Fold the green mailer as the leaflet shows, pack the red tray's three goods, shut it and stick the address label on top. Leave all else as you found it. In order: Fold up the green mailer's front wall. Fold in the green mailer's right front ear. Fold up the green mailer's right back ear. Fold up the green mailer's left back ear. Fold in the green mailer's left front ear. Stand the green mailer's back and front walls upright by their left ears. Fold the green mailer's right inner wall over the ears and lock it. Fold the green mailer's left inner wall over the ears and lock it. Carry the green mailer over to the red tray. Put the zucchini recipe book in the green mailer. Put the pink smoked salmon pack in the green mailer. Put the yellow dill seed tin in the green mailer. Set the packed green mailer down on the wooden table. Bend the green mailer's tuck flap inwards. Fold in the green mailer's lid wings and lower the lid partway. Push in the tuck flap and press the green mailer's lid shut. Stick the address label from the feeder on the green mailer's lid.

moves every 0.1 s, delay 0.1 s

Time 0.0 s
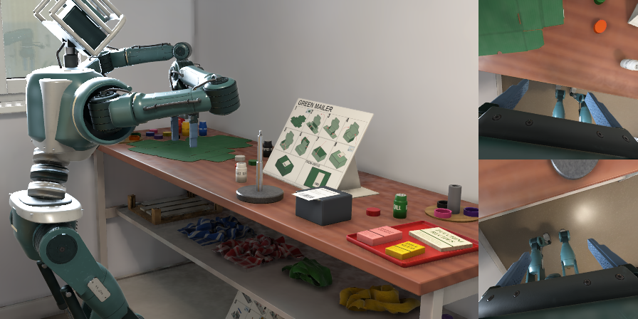C513 R458599743501600501553500415110e488555674 L447591847500600500553500415110e373546851

hold
B500501500
B502503501
B503506502
B505510504
B507513505
B508516505
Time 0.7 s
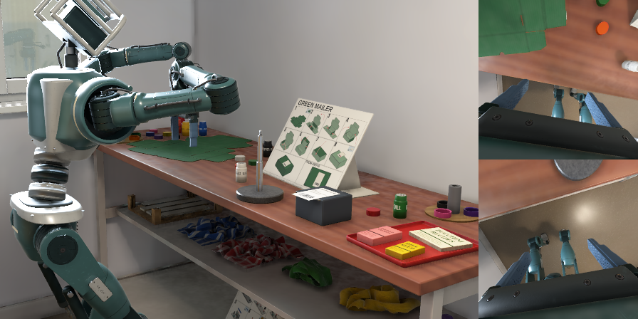C513 R457599746501600501554500416110e488555678 L446591850500600500554500416110e372546854

B509519506
B511521507
B512524509
B513526509
B514528510
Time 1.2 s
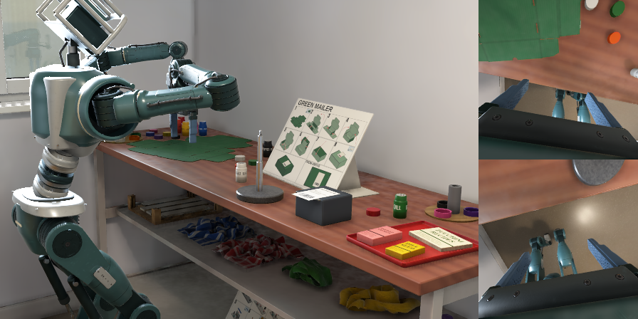C513 R455599760501600501556500417110e488555693 L442591864500600500556500417110e367546866

B516531511
B516533511
B517534512
B518535512
B518537513
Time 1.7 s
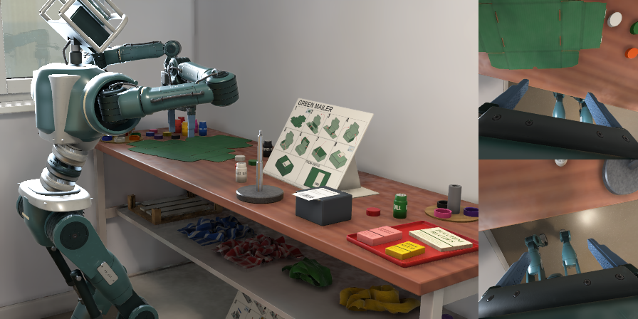C513 R452599781501600501559500419110e487555717 L435591884500600500559500419110e359546885

B519538513
B519538513
B519538513
B519539514
B520539514
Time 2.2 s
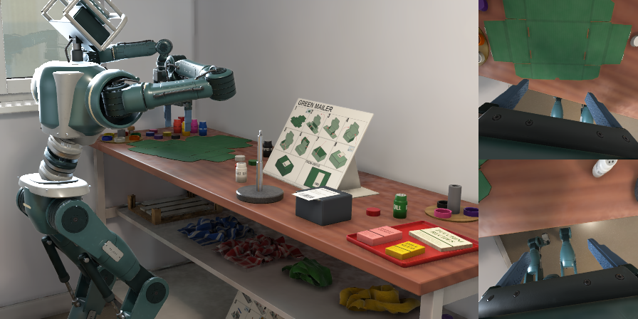C513 R446599810500600501563500422110e485555746 L423591912500600500564500423110e349546907

B519539513
B519538513
B518537513
B518535513
B517534512
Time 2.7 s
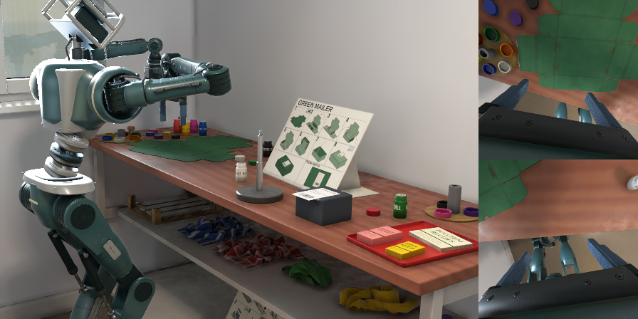C513 R439599838500600501567500426110e481555776 L410591938500600500567500426110e337546929

B516533511
B515531510
B515528510
B514526510
B512524509
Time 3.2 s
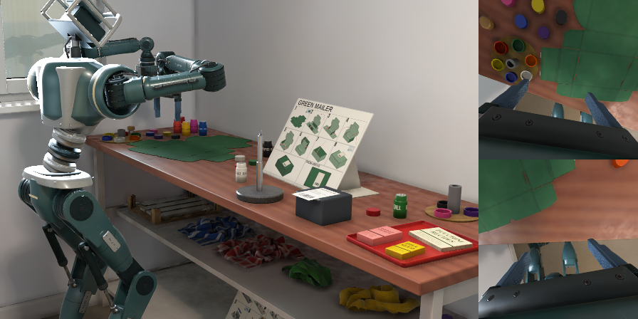C513 R431599860500600501570500429110e476555800 L399591960500600500571500429110e326546947

B511522507
B509519506
B508516506
B507513505
B505510503
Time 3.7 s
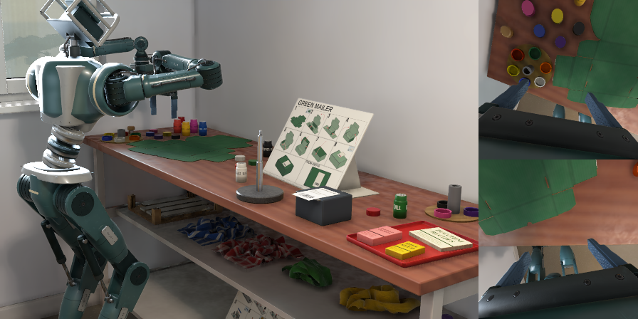C513 R427599874500600501572500431110e473555816 L391591972500600500572500431110e318546959

B503507502
B502504501
hold
hold
hold
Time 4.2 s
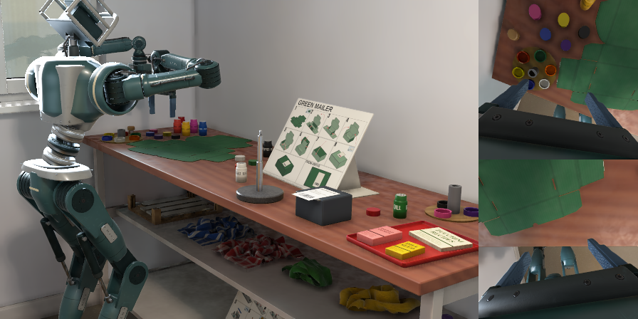C513 R425599879500600501573500431110e472555821 L388591977500600500573500432110e316546962

hold
hold
hold
R498500500500501501500
R494501499500502504500
R487503499499504508500e500499498
